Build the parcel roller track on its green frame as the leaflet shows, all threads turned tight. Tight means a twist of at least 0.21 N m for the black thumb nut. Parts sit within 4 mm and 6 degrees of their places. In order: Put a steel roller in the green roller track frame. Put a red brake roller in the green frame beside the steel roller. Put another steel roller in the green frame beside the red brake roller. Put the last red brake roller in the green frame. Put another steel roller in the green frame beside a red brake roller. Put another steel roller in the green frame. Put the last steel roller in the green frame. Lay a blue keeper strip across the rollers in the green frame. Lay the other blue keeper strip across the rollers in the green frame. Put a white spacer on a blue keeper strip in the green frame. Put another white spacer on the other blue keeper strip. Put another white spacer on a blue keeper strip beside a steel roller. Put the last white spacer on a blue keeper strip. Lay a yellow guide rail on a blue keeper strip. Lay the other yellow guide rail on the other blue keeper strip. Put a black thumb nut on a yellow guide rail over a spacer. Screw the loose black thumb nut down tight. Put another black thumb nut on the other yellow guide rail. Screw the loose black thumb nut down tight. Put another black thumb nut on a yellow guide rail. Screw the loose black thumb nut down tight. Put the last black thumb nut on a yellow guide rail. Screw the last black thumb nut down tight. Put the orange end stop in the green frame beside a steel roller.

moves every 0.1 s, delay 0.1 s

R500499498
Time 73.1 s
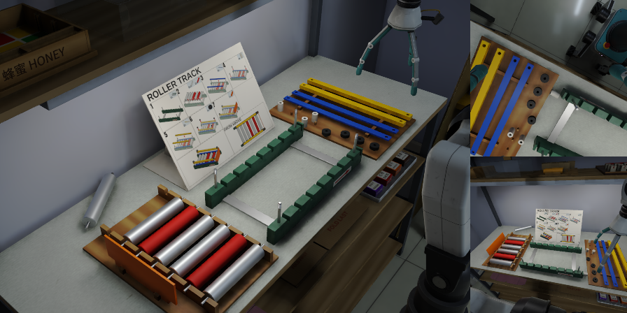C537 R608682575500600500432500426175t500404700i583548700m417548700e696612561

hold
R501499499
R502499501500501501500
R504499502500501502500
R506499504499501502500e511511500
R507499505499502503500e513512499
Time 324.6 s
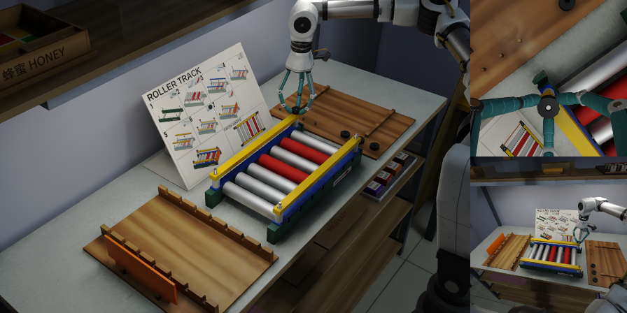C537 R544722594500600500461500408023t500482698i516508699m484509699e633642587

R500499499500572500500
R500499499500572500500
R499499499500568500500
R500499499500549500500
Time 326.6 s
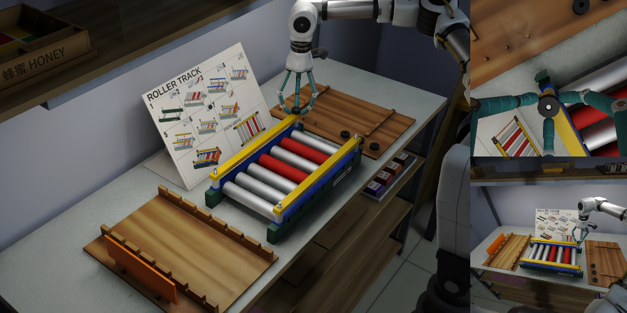C537 R544722594500600500498500400033t500477699i520511699m480512699e633643587

R500499499501423500500i501501500
R500499498501423500500t500499500
R501499498500423500500e501505501
R500498498500423500500t500500501
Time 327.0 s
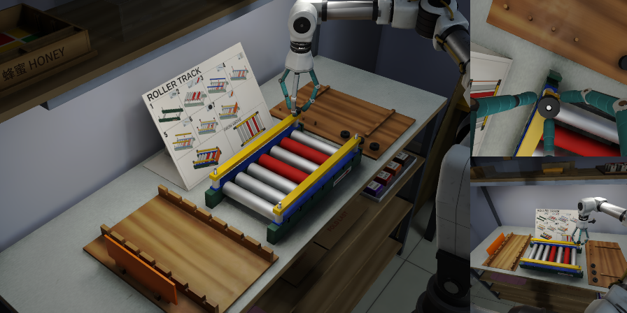C537 R544722595500600500577500436036t500475699i521512699m479513699e633644587

R500499498500423500500
R500499499500423500500
R501499499500423500500
R500498499500423500500e499506501
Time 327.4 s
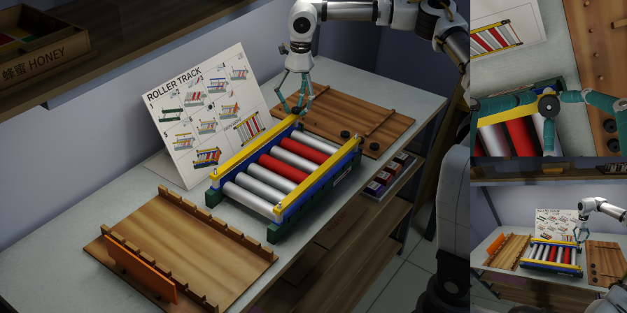C537 R544722594500600500598500520036t500476700i522512699m479513699e633646587

R500498498500423500500
R500498498500423500500
R500499498500423500500e500505501
R500499499500423500500m499500500
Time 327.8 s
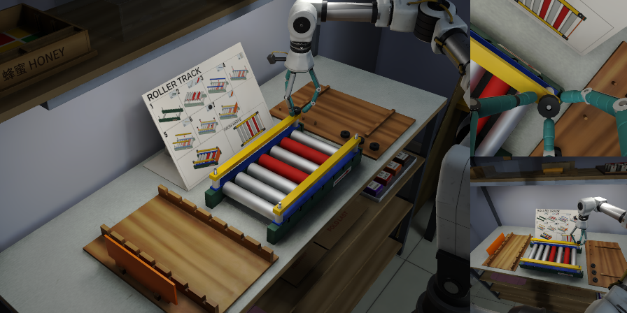C537 R544722594500600500546500589036t500476700i522512699m479513699e633648588

R500499499500423500500
R500498499500423500500e501503500
R501498499500423500500
R501498498500422500500
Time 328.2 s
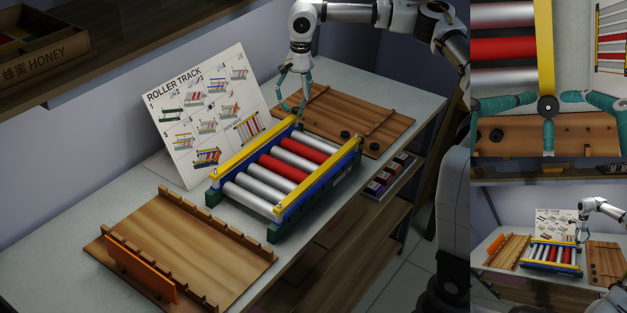C537 R544722595500600500460500592037t500476700i522512699m478513699e633649588

R501500498500427500500
R500500499500447500500
hold
hold
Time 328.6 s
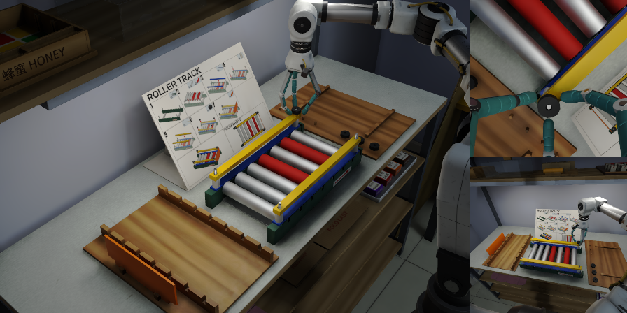C537 R544722595500600500408500539037t500476700i522512699m478513699e633650588

hold
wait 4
R499498498
hold
hold
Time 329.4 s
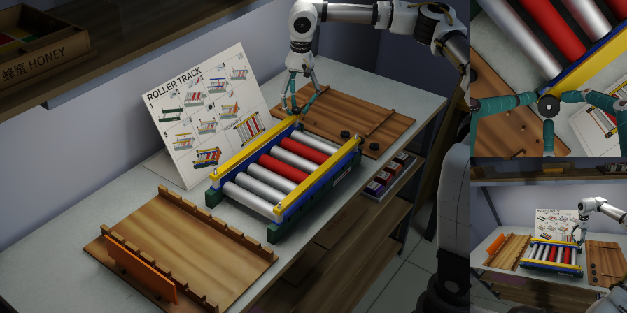C537 R544722595500600500406500535037t500476700i522512699m478513699e633650588

R500499498
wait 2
R501499498500501500500t500506500i496498500m503498500
R501499498500503500500
R501499498500506500500i496498500m503498500
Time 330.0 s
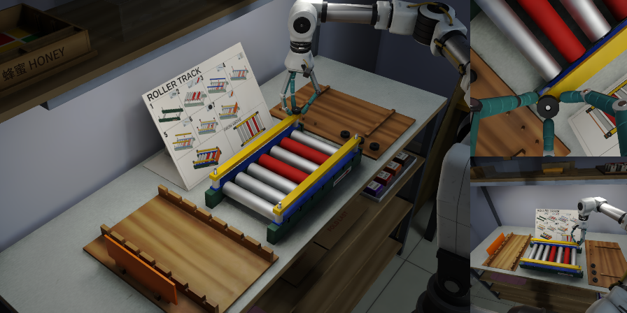C537 R544722594500600500407500536031t500479700i520511699m480512699e633650588

R500499499500512500500t500501499i497498500m503498500
R500499499500531500500t500503499
R500499498500552500500t500507498i493496498m507496498e500497500
R500498498500568500500i494497498m504497498
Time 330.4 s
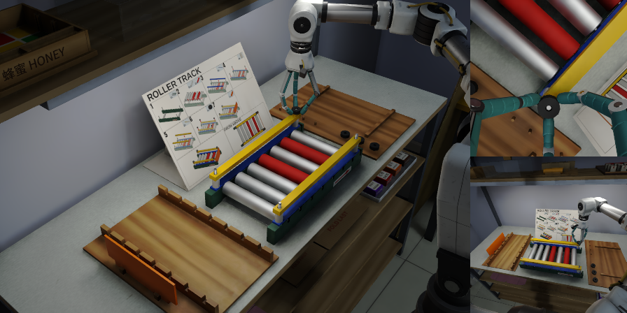C537 R544722594500600499416500555026t500481699i517509699m483510699e633650588

R500498499501575500500t500507498i492498497m505496498
R500498499500577500500t500507498i491498497m507494497
R500498499500577500500e499495499
R501498499500577500500t500508498i490497497m508493497
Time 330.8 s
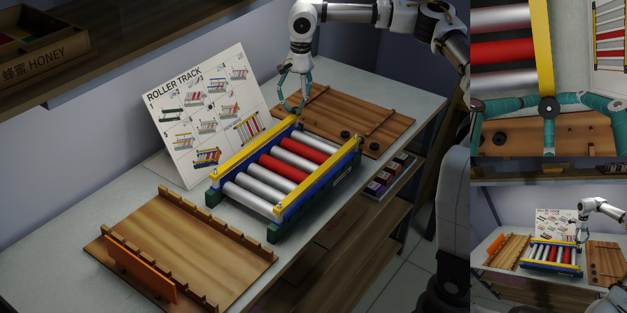C537 R544722594500600500486500599024t500483699i516508699m483510699e633649588

R501498499500577500500t500507498i491498497m506494498
R501498499501577500500i490498497m507494498
R501498499500577500500t500509498i489497497m508493497
R501498498500578500500t500510497i487496496m509492496
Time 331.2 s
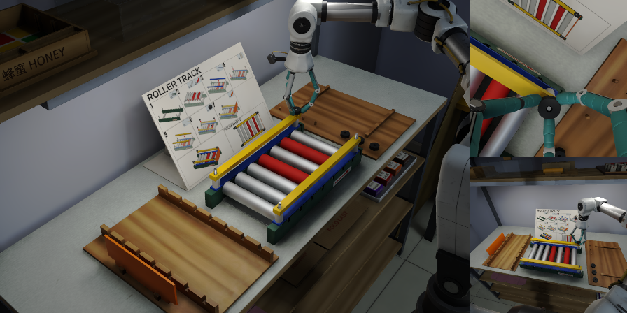C537 R544722594500600500568500573024t500483699i516508699m484510699e633647588

R501498498500578500500i486496496m510491496e501495499
R502498498500577500500
R501498498500577500500
R501498497500577500500
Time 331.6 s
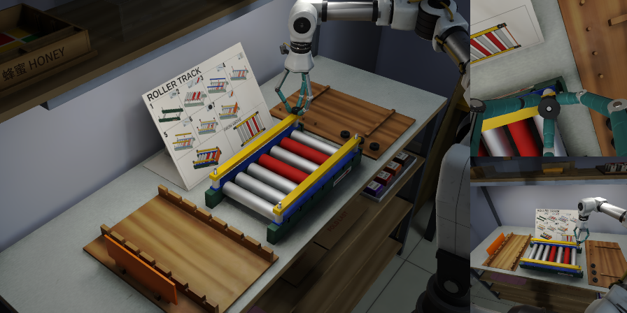C537 R544722595500600500600500492023t500483699i516508699m484510699e633646587

R501498497500577500500
R501498497500577500500e498494499
R500498497500577500500
R500498497500577500500i487497496
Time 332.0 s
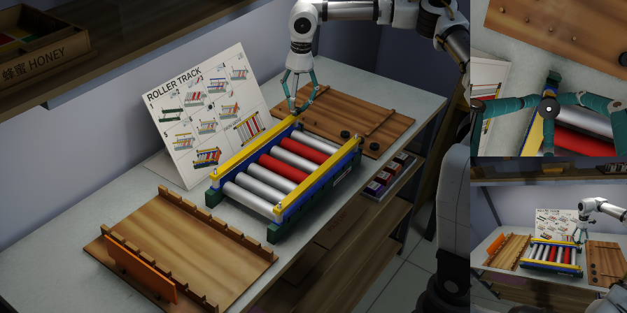C537 R544722595500600500556500417023t500483699i516508699m483510699e633644587

R500498497500577500500
R500498497499577500500
R499498497499577500500e499495499
R499498497500578500500
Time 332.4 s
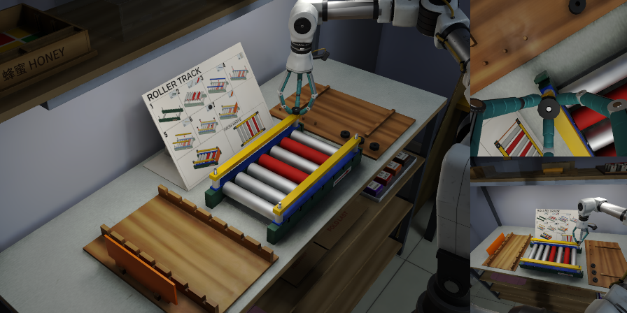C537 R544722595500600500471500404023t500483699i515508699m483510699e633643587

R499498497500578500500
R499498498500577500500
R499498498500573500500e499494498
R499498498500552500500
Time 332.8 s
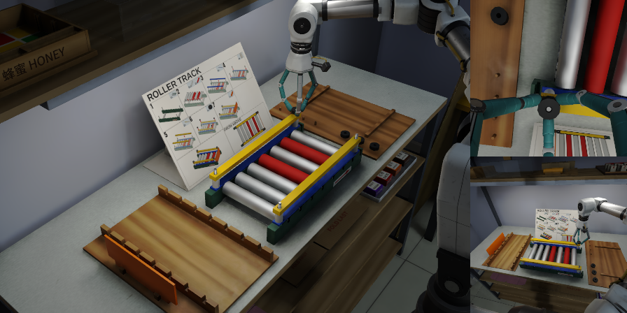C537 R544722594500600500407500463023t500483699i515508699m483509699e633640586

R499498499500529500500
hold
hold
hold
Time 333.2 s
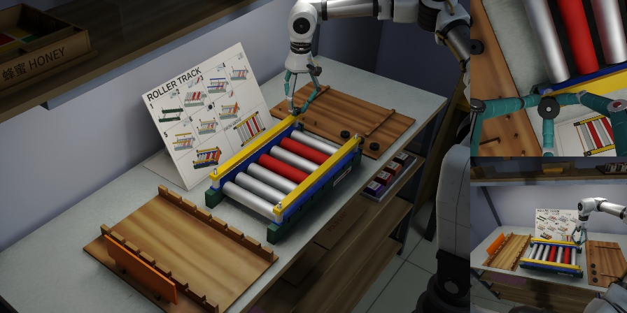C537 R544722594500600499400500498023t500483699i515508699m483509699e632639586

Ri487498496
R500498499501496501500t500505498i493499498m505496498
R499498499501491501500t500501500i500499500m501500500
R499498499501476500500t500499500i501500500m499500500
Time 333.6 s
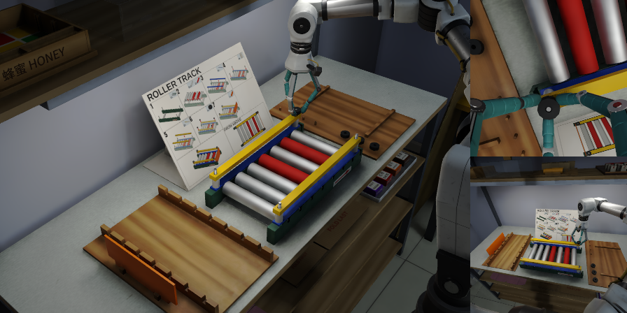C537 R544722594500600500400500496024t500482699i515509699m482509699e632639586

R499498499500456500500t500499500i501501500m499501500
R500499499500438500500t500499500i502501500m498501500
R501499499500429500500t500499500i502502500m498502500
R501499499500425500500t500498500i503502500e501507502
